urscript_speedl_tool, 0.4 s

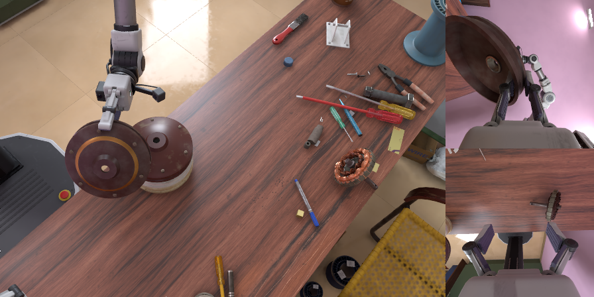R -350 767 41, 0 100 0, -67 0 -74, 96. L -203 727 419, -7 -19 -98, 2 -98 19, 17. Camera 1006, 5 89 46, 100 -6 0

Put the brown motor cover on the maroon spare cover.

speedl(in_tool([0.000, 0.000, 0.000, 0.00, 0.00, 0.00]), a=5) # right
rq_move(0) # right
speedl(in_tool([0.153, 0.094, -0.103, 0.00, -0.24, -0.04]), a=5) # left
rq_move(255) # left
